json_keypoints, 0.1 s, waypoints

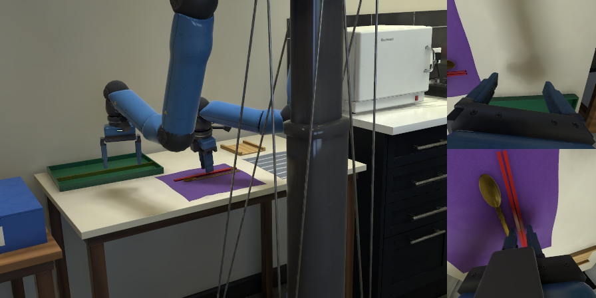R 428 -77 30, 13 -21 -97, 96 -21 18, 23. L 497 211 97, 0 1 -100, 47 88 0, 94. Base. Camera -956 1025 568, 73 -63 -26, -66 -75 -4
{"right": {"points": [411.8, -52.4, 146.4, 407.1, -72.8, 26.4, 448.1, -81.7, 33.9]}, "left": {"points": [497.7, 210.6, 217.3, 523.8, 261.7, 97.4, 470.7, 160.8, 97.1]}, "base": [0.0, 0.0, 0.000]}

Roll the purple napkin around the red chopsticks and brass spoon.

{"right": {"points": [416.6, -55.5, 166.5, 408.4, -75.5, 46.1, 454.3, -85.6, 54.1]}, "left": {"points": [506.5, 176.8, 207.3, 538.5, 211.9, 87.3, 475.1, 141.1, 87.3]}, "base": [-0.2, -0.4, 0.000]}
